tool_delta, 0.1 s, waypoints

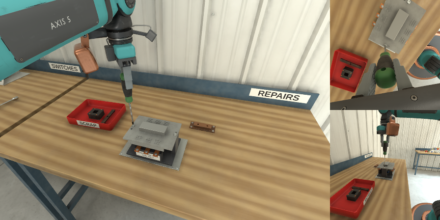R -121 245 485, 0 100 0, 40 0 -92, 31. Base. Camera 515, -1 59 81, 100 2 0

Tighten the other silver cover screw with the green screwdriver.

R501499507500500487469 B500499500
